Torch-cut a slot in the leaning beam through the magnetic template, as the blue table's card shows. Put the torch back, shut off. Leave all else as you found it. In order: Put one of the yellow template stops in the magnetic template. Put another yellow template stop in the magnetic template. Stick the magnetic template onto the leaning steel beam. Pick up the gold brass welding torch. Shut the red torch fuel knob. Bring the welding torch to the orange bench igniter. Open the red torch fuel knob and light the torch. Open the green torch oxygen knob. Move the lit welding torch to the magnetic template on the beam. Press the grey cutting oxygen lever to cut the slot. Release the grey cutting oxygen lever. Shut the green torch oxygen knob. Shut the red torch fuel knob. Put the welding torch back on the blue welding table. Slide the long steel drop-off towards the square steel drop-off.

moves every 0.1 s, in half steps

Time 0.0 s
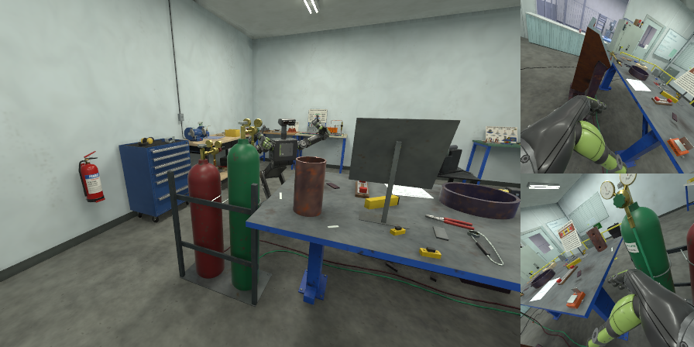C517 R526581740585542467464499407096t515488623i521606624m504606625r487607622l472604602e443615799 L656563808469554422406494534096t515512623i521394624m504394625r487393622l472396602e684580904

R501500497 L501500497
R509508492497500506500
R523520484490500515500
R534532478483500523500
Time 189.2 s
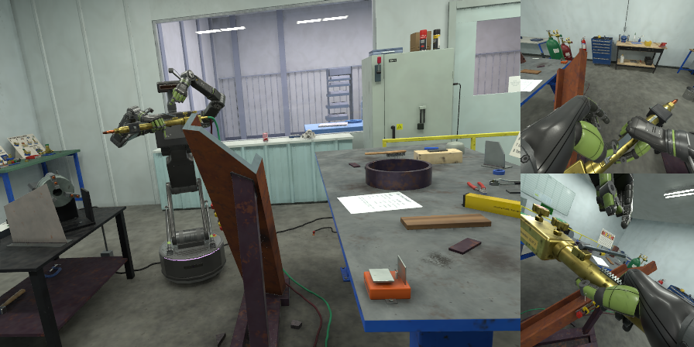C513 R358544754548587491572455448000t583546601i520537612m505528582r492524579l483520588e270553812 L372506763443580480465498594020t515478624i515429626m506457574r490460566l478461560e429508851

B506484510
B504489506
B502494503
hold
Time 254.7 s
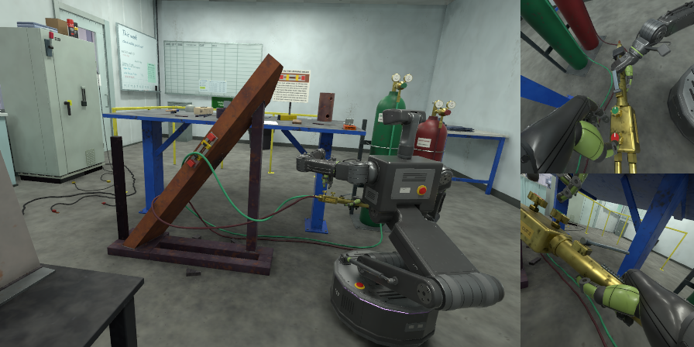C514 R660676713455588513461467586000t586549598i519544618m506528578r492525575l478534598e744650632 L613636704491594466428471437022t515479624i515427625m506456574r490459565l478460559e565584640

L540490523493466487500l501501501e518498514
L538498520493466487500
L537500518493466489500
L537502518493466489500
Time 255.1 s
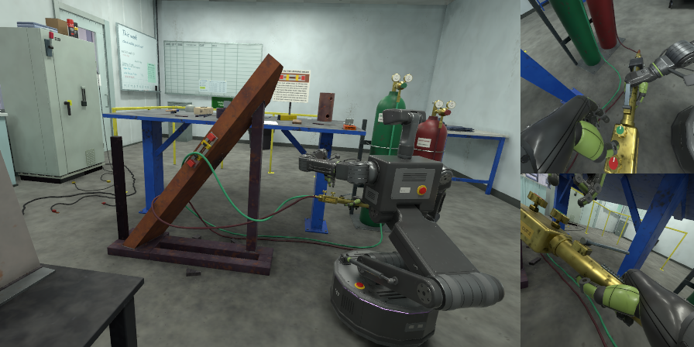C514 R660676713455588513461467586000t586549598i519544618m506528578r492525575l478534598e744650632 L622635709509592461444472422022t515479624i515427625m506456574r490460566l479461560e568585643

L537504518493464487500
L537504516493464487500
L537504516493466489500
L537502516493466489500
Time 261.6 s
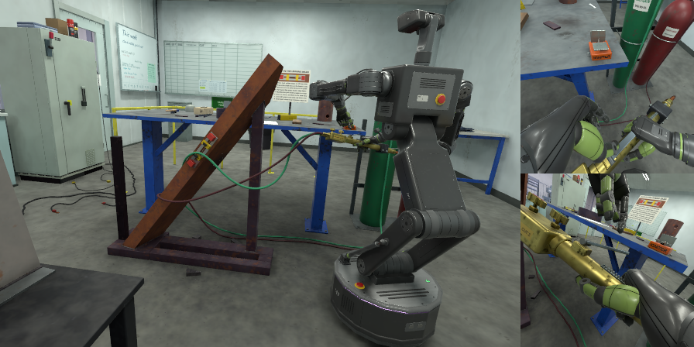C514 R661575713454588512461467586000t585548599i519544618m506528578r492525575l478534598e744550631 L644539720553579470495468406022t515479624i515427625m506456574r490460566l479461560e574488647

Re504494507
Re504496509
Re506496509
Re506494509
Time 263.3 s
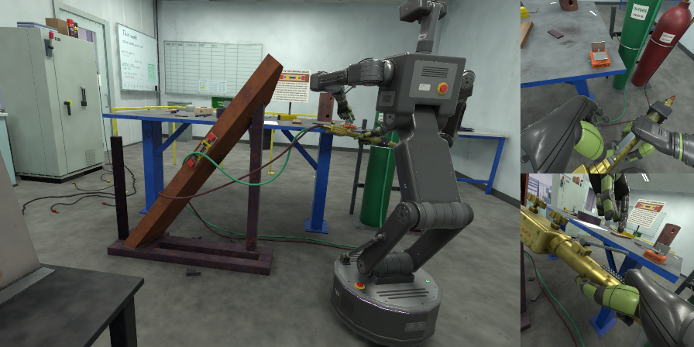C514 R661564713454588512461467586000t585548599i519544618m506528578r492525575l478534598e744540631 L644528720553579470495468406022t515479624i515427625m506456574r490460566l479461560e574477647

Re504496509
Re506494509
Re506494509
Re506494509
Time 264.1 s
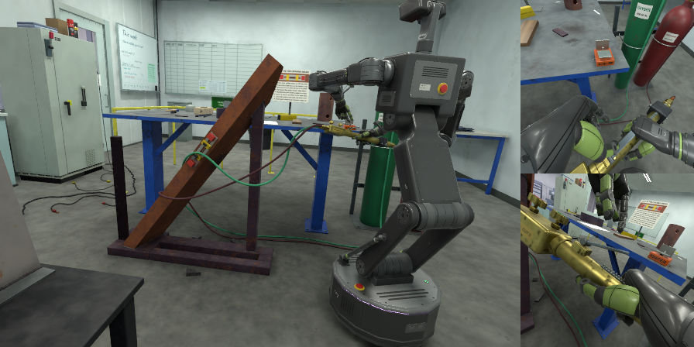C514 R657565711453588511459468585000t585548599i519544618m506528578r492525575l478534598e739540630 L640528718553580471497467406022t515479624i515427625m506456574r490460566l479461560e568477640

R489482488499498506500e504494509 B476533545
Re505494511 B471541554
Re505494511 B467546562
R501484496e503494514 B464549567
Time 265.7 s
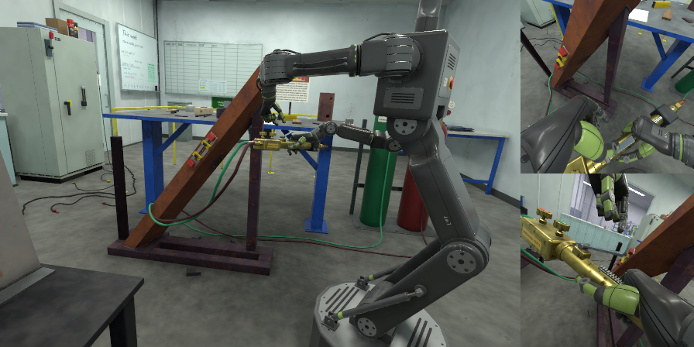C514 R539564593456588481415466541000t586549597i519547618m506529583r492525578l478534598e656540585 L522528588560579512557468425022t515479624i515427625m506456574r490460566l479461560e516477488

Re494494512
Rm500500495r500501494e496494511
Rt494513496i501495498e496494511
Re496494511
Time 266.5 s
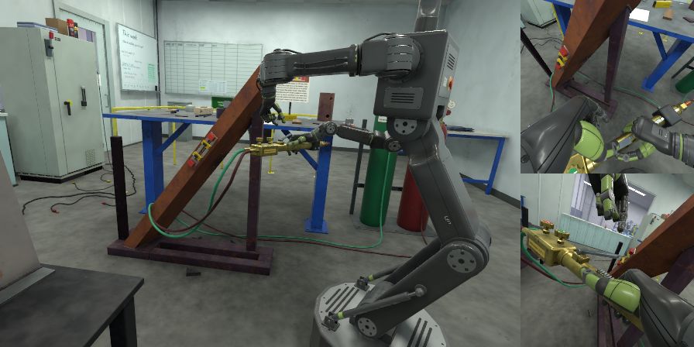C514 R539564594456588481415466541000t588560589i519548619m505529587r491525580l478533597e656540585 L522528588560579511557468425022t515479624i515427625m506456574r490460566l479461560e516477487

R503484497493496504500e497492513
R506488499495498505500e496498501
Re496500501
Re498498509
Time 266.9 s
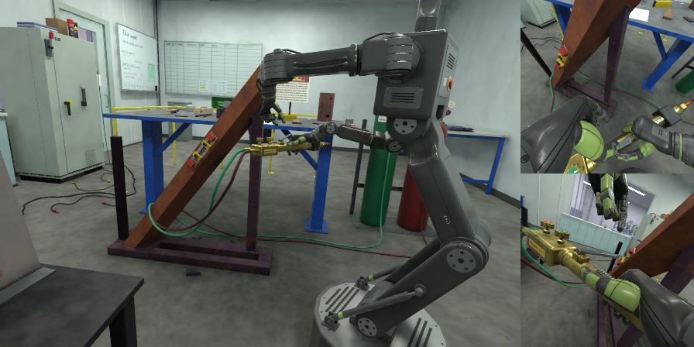C514 R540565594456588481415466541000t588560588i519549619m505529587r491525580l478533597e656540584 L522528588560579511557468425022t515479624i515427625m506456574r490460566l479461560e516477487

Re495494514 B501501501
Re495494514 B506503504
R501484498e496494511 B514507509
Re496494511 B523512515
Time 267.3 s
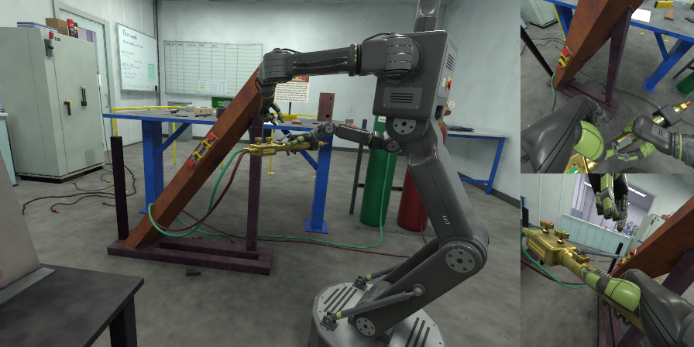C514 R538564594456588480415466540000t588560588i519549619m505529587r491525580l478533597e652541585 L520527588559580512558468425022t515479624i515427625m506456574r490460566l479461560e513477487

Re496494511 B530517520
Re498494511 B537520524
Re500494510 B543523528
Re500494510 B546526530
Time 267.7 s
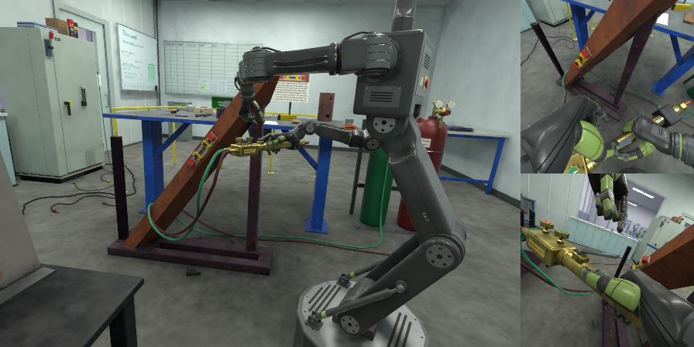C514 R512565590458588477412466534000t588560588i519549619m505529587r491525580l478533597e628540589 L494528582559579516563467430022t515479624i515427625m506456574r490460566l479461560e497477481

Re500494510 B550528533
Re498494511 B552529535
Re496494511 B554530536
Re496494511 B554531536
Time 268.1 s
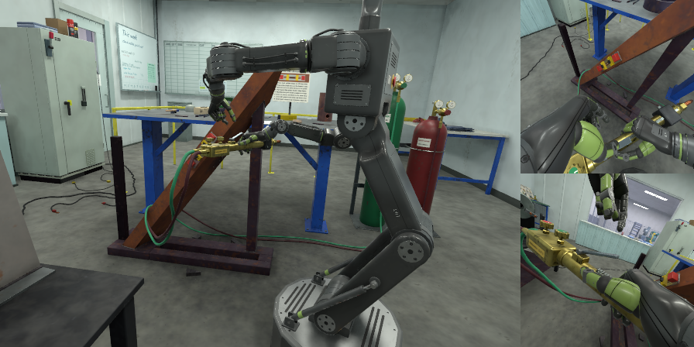C514 R478565580460588473409466524000t588560588i519549619m505529587r491525580l478533597e594540592 L462528571556579522570468437022t515479624i515427625m506456574r490460566l479461560e474477471

Re496494509 B553530535
Re496494509 B551529534
Re494494510 B547526531
Re494494510 B543524528
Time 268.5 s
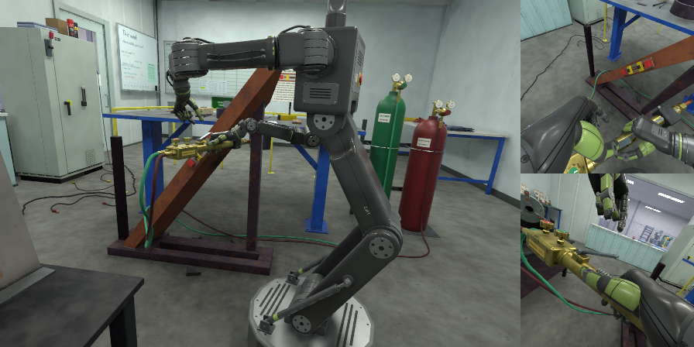C514 R445565568464588469407467515000t588560588i519549619m505529587r491525580l478533597e560540591 L430528557554579528576467444022t515479624i515427625m506456574r490460566l479461560e453477458

Re494494510 B537520524
Re492494510 B531517520
Re492494510 B524513516
Re492494510 B516509511
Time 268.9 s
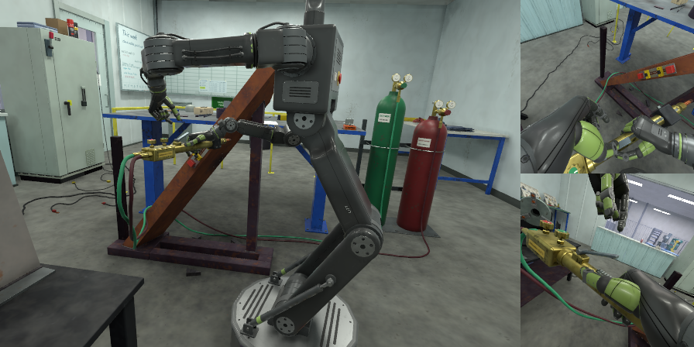C514 R426565558466588467406467509000t588560588i519549619m505529587r491525580l478533597e539540588 L411528546552579531580468449022t515479624i515427625m506456574r490460566l479461560e440477449

Re492494510 B508504505
Re490494509
Re490494509
R506484501493498504500e489494507
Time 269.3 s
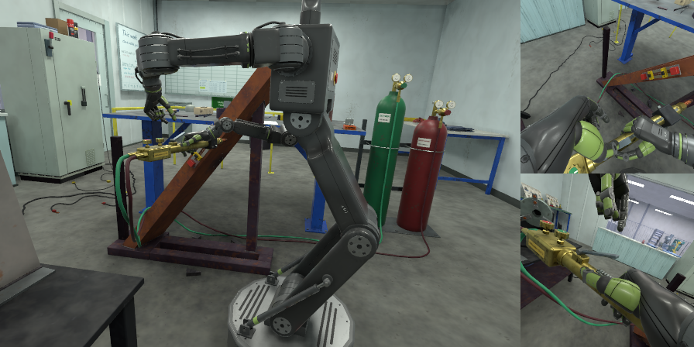C514 R424565557466588467406466508000t588560588i519549619m505529587r491525580l478533597e536540588 L409528545552579532580468450022t515479624i515427625m506456574r490460566l479461560e439477448

Re489494507
Re490496509
Re492496508
Re492496508
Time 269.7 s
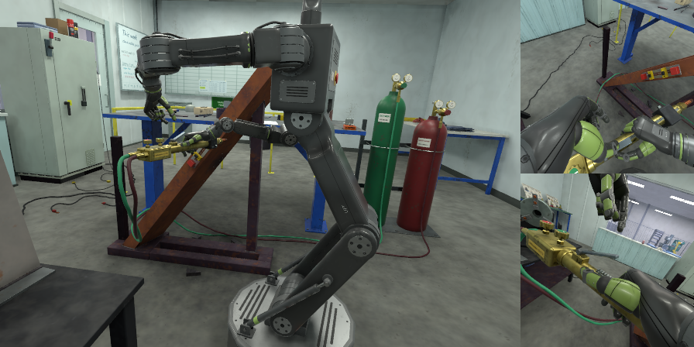C514 R423565557466588467406466508000t588560588i519549619m505529587r491525580l478533597e536540588 L409528545552579532580467450022t515479624i515427625m506456574r490460566l479461560e439477448

Re494496508
Re492494508
R504486501
hold
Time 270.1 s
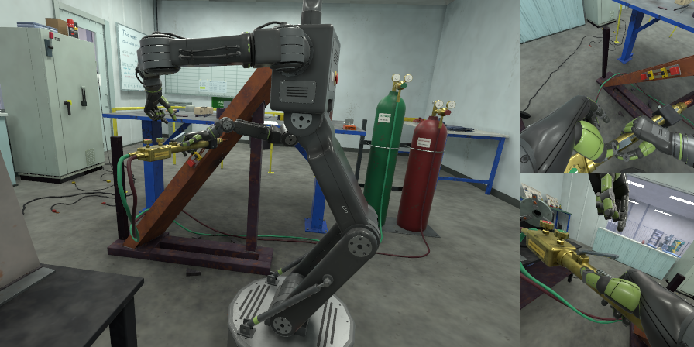C514 R423565557466588467406466508000t588560588i519549619m505529587r491525580l478533597e536540588 L409528545552579532580468450022t515479624i515427625m506456574r490460566l479461560e439477448

hold
R500454498497500503500 L501466496503500503500
R494420501499500504500 L500434492508500506500
R490398500502502508500l499500500 L501414487511500510500
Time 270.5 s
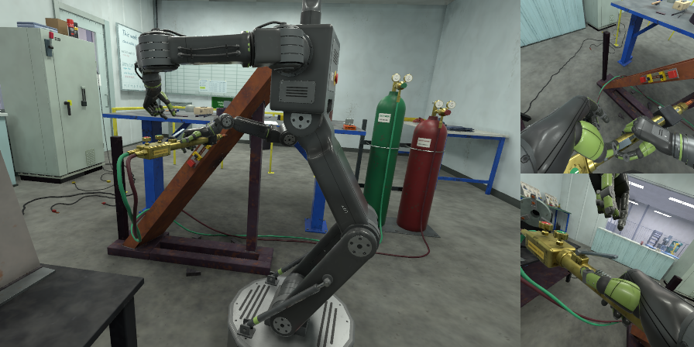C514 R422558558465588469407465508000t588560588i519549619m505529588r491525581l478533597e534540589 L408521545550580534581471449022t515479624i515427625m506456574r490460566l479461560e439475446

R490396500501502506500 L503408485511500514500
R492394500501502506500 L504406481512498518500e503462462
R490392502501502506500e478488509 L506408480513494520500e507462459
R490392502501502506500e448480504 L507408478515492521500e508466457
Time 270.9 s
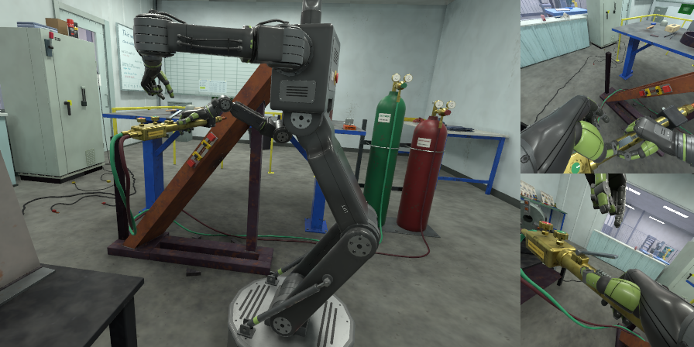C514 R419539559461589476408462508000t588560588i519549619m505529588r491525581l477533597e527537589 L408502541539582542585486449022t515479624i515427625m506456574r490460566l479461560e440467437

R488392503501500506500m500499495r500500495e442476507 L509408477516492523500e512470456
R490394502501500506500e443470509 L511410475516492525500e514472456
R490392502502502508500e442464507 L513408474519490526500
R492396502502502508500e442462507 L514412472518488525500
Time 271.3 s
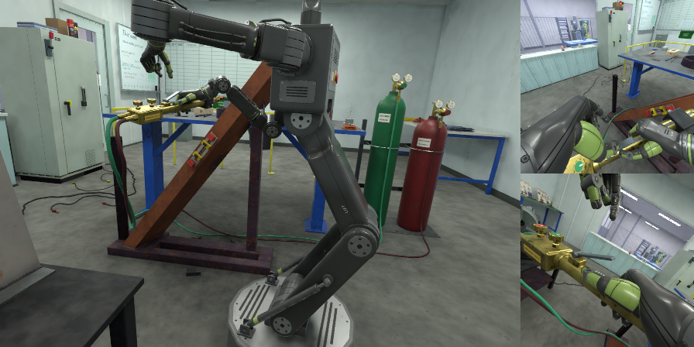C514 R416520560458589484409459507000t587562588i519547619m505529590r490525583l477533597e515531590 L408483537520582554589508455022t515479624i515427625m506456574r490460566l479461560e443460427

R493394504499502506500t495503502e440456508 L514412472519488526500
R493392504499502506500t495501504m500499495r501500494 L514414472519488526500
R491392504499502506500t495500505 L512416473519488526500
R491392504499502506500t494500505i500496498 L512418471519486526500
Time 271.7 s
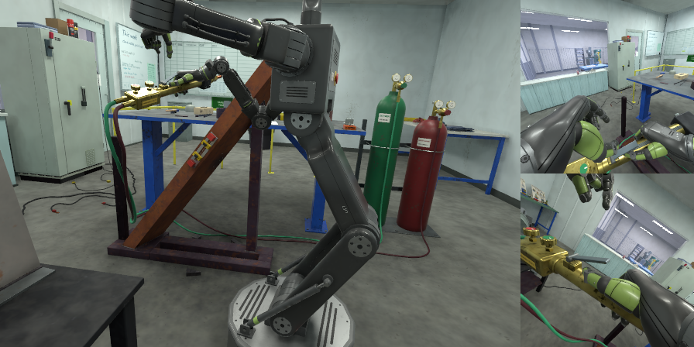C514 R413500561455589491411456507000t584563590i519546618m504529594r490526585l477533597e502521591 L409464531498575566588532466022t515479624i515427625m506456574r490460566l479461560e448456418

R493394504499502506500t494500504i500495498e447436510 L512418473520486526500
R493394504499502506500t495500503e452424522 L513420474520486524500
R493392506499502506500e455422517 L511420475520488524500
R495392505499502506500 L509422475520488522500
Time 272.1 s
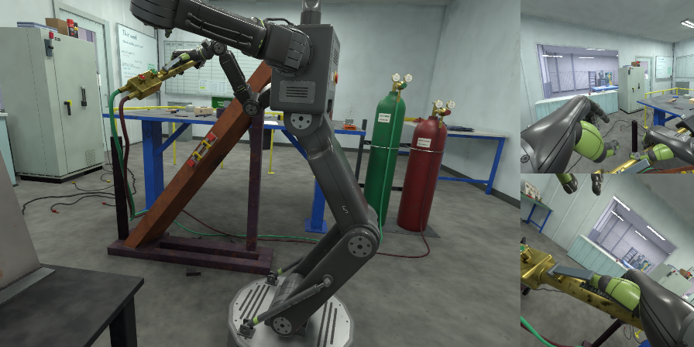C514 R409481562452588498412452507000t579562594i519541616m504531597r490528589l477533597e492506594 L410446526478562575583552481022t515479624i515427625m506456574r490460566l479461560e451455413

R495396503499500504500e463420507 L507422478517488521500
R495400503499500504500e471414515 L506428480517490519500
R494428510510504498500 L504432483516490517500
R490446511510504498500 L499444488513492513500
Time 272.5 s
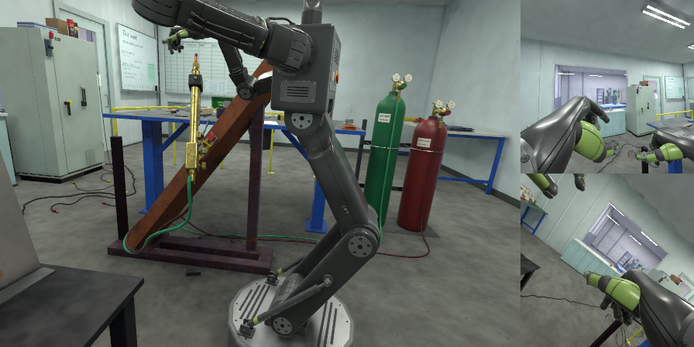C514 R408460562449586503414449505000t578562595i519540616m505529587r491525578l477533597e485489596 L410430521463548580576565495022t515479624i515427625m506456574r490460566l479461560e452454412

R492460508504502499500e487458499 L496460493511496510500
R495478505 L500480498505498505500
hold
hold
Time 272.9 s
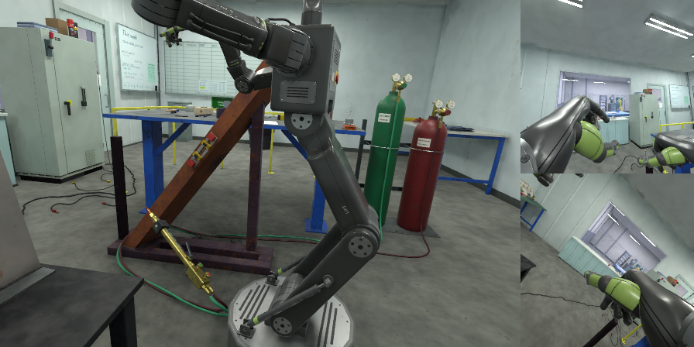C514 R406455563449586505414449505000t578562595i519540616m505529587r491525577l477533597e483483596 L409425520460543581573569500022t515479624i515427625m506456574r490460566l479461560e452454412

R504498501
hold
hold
hold
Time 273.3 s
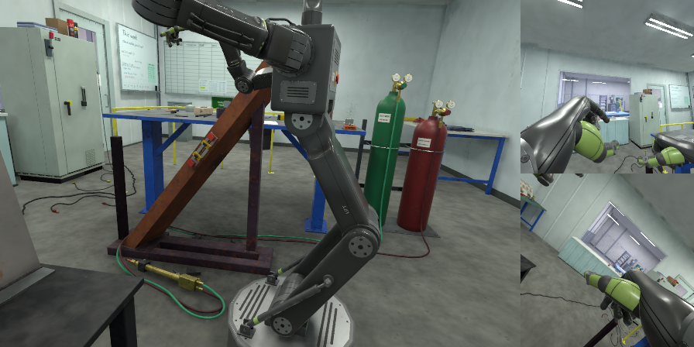C514 R406455563449586505414449505000t578562595i519540616m505529587r491525577l477533597e483484596 L410425520460543581573569500022t515479624i515427625m506456574r490460566l479461560e452454412

hold
hold
hold
hold
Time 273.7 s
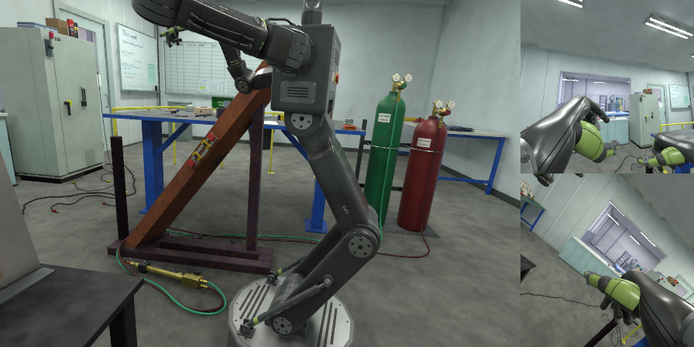C514 R406455563449586505414449505000t578562595i519540616m505529587r491525577l477533597e483484596 L410425520460543581573569500022t515479624i515427625m506456574r490460566l479461560e452454412

hold
Rt513493493i500513506m501506510r500504510l494508506
Rt512492494i500512506r499504510
Rt512491494i500513506m500506510r498505510l494509506
Rt515480495i501514505m500508510r498506510l495510505
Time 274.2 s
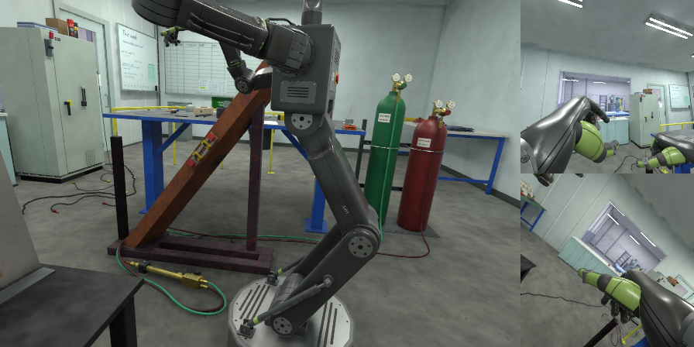C514 R406455563449586505414449505000t590555589i519552622m506534596r490529587l471541603e483484596 L410425520460543581573569500022t515479624i515427625m506456574r490460566l479461560e452454412

Rt517468493i501514504m500508509r499507510l496511505
Rt515468493i501514504m500509510r500507509l496511504
Rt511474491i500515503m499509509r500508509l498512503
Rt508479487i500515502m500510509r500509509l498513503
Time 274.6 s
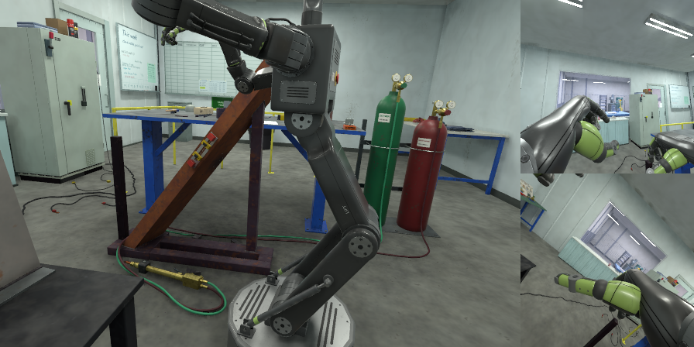C514 R406455563449586505414449505020t608522581i520569627m505544608r490537599l466554609e483484596 L410425520460543581573569500022t515479624i515427625m506456574r490460566l479461560e452454412

Rt507484486i500515501m501511508r500509508l499513502
Ri500515500m500511507r500510508l500513501
Rt502495495i501514499m499512507r500511507l501513500
Ri501512498m499513506r500511507l502514500
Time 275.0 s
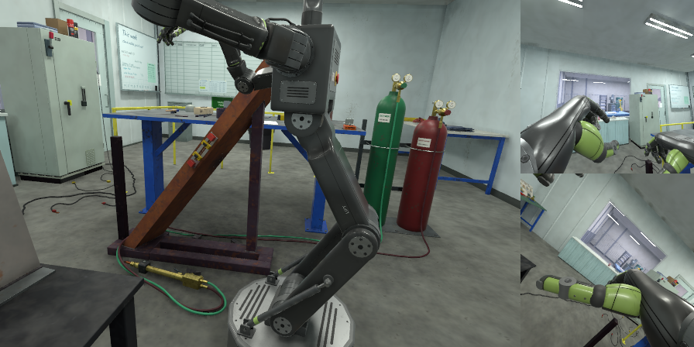C514 R406455563449586505414449505049t614507568i520586628m505556617r490548608l465568611e483484596 L410425520460543581573569500022t515479624i515427625m506456574r490460566l479461560e452454412

Ri501509498m499513505r500512506l503513499
Ri500508498m500514504r499512505l503513498
R504496501i500505499m500514504r499513505l501513497
Rm500514503r499513504l500510497
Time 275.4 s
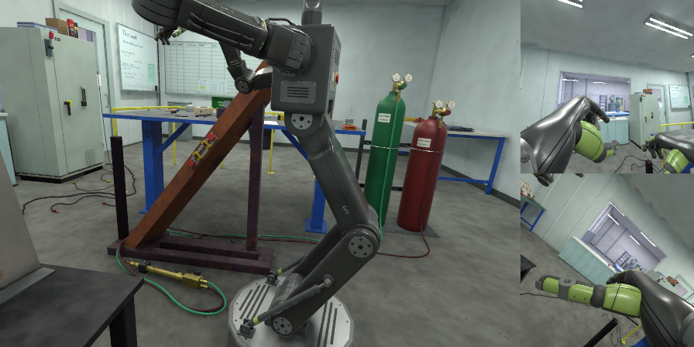C514 R406455563449586505414449505066t615506568i521599626m504575624r489565617l469587609e483484596 L410425520460543581573569500022t515479624i515427625m506456574r490460566l479461560e452454412

R504498501m500515502r500513503l499507498
R504498501m500514501r500514502l500505498
Rm500513500r500514501l500503499
Rm500511499r499514501l500503499
